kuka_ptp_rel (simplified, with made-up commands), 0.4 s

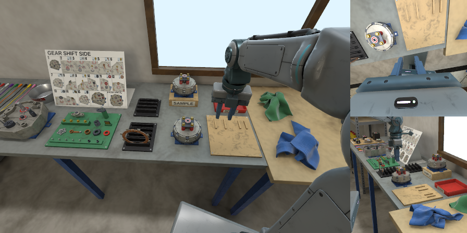R joints -9 3 14 109 -1 69 13, 425 152 213, -1 -1 -100, 18 -98 1, 31. Torso joints 425. Base. Head 21 46. Camera -1 178 617, 65 24 -72, 35 -94 0

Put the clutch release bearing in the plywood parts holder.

PTP_REL {A1 -7.23, A2 7.89, A3 4.73, A4 -7.08, A5 -2.98, A6 -0.35, A7 8.45}
